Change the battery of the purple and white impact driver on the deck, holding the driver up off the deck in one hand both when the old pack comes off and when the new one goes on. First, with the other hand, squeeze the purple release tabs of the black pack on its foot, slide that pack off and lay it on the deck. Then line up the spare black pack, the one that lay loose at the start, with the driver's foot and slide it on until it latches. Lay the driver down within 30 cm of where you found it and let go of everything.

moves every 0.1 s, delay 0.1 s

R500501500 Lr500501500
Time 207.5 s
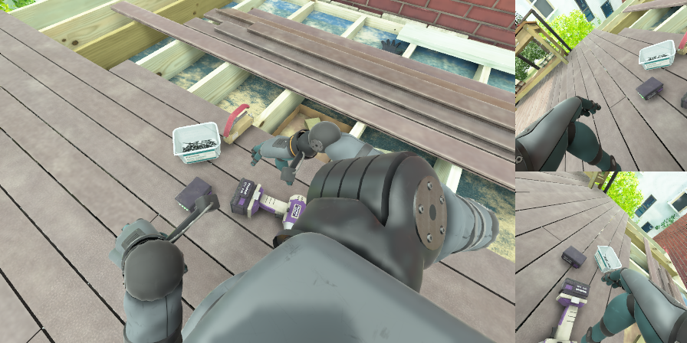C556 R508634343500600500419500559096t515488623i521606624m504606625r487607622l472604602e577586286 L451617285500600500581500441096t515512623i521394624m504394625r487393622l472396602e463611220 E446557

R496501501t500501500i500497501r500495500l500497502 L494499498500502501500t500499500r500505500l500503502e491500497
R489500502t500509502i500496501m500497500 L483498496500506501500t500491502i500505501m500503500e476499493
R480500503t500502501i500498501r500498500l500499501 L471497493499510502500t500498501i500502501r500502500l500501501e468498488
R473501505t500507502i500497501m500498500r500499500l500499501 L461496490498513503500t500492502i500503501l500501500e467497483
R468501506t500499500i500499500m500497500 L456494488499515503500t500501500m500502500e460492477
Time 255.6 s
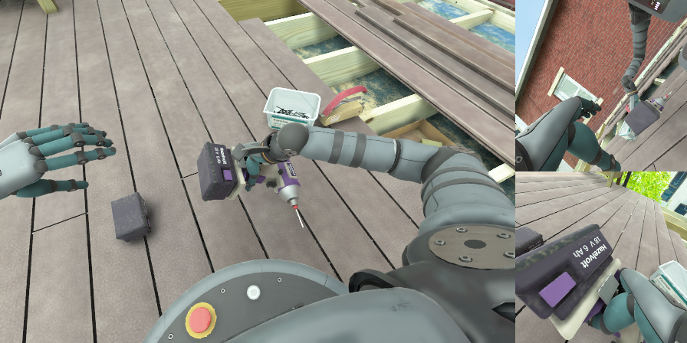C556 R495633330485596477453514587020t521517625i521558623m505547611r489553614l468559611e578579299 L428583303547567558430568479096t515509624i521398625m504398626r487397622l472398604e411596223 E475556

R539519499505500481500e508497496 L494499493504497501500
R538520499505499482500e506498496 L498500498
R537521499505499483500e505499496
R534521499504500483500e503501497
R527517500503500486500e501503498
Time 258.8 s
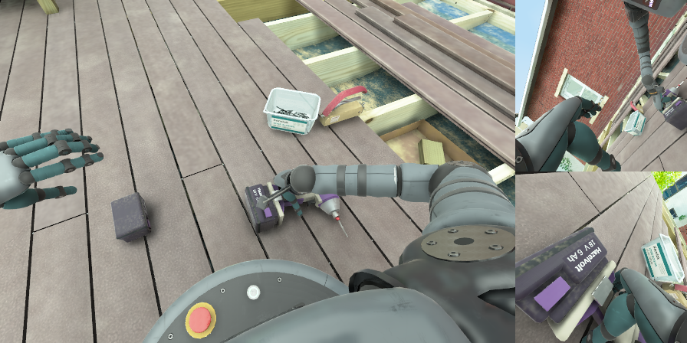C556 R525660329526596489459522589065t514487622i519562622m505572623r491586621l472588609e582582294 L425583302544564563430568479096t515509624i521398625m504398626r487397622l472398604e411597218 E475556

Ri504512503m499513502r499512498l498508497
Rt500499500i503512503m499513502r500511498
Ri500513503m499513502r500507498
R500503498i498513502m500513501
R500500499i496513502
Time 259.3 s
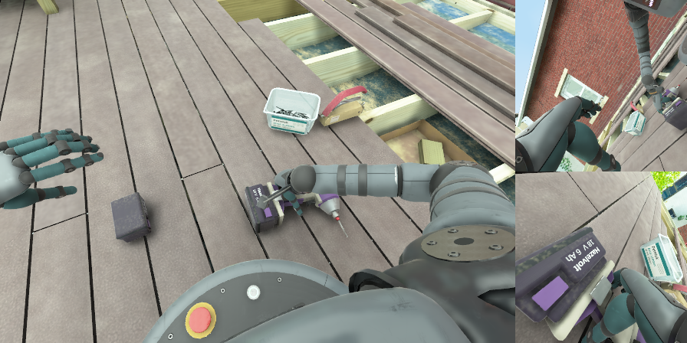C556 R525660330526596489459521589069t513487623i522564623m504578624r490604619l470597606e582582294 L425583302544564563430568479096t515509624i521398625m504398626r487397622l472398604e411597219 E475556

R501498500i496513502m501513501
R501496499i496513501m502513500
R501489499i499513500m503513499
R501481499i502513500m501510498
R501471500t500501500i504509500m499510498r499500502l501504498
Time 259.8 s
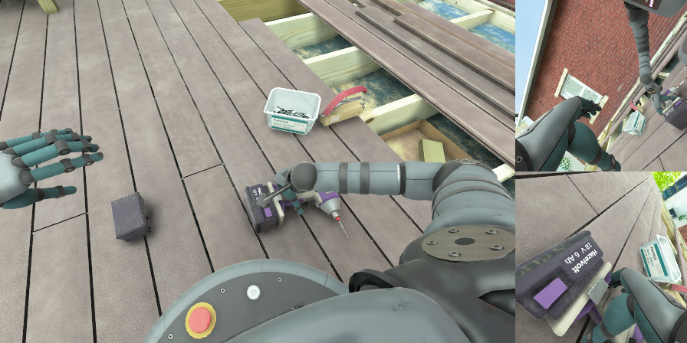C556 R525656329526596489459522589088t513487623i516583625m506598625r490605619l470597606e583580294 L425583302544564563430568479096t515509624i521398625m504398626r487397622l472398604e411597218 E475556

R500462500t500502501i503503501m498505500r498499502l501506497e506482505
R499458501m498501501r498499502l502505497e505481506
R499459501t499501500i501499501r499500501e504484505
R499467501t499501500i500500501m499499501e502488504
R499477501i500501501
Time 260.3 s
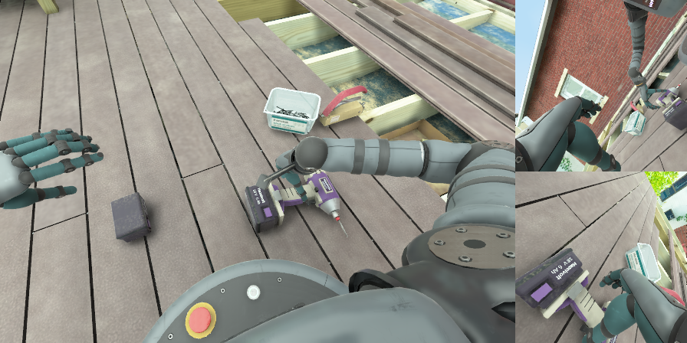C556 R525636330527596489459522589094t513489623i520591626m504605624r488605621l471603603e586571296 L425583302544564563430568479096t515509624i521398625m504398626r487397622l472398604e411597218 E475556

R500489501i500502501
R500497501i500503500
Ri500505499
Ri500505499
hold
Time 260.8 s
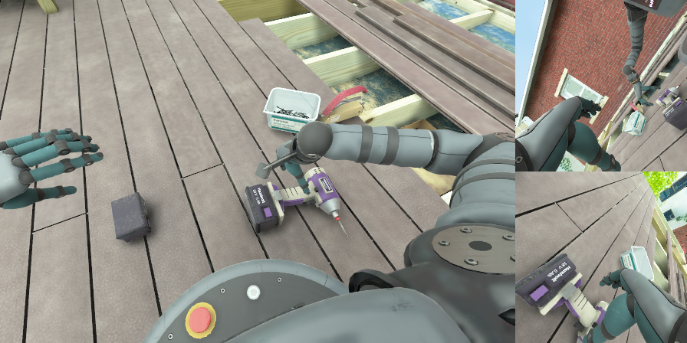C556 R524630330527596488459522589095t513489623i520594627m504605625r488605621l472603603e587569297 L425583302544564563430568479096t515509624i521398625m504398626r487397622l472398604e411597218 E475556

hold
Ri500502500
R500501499
Ri500502500
R500501500i500503499
Ri501504498
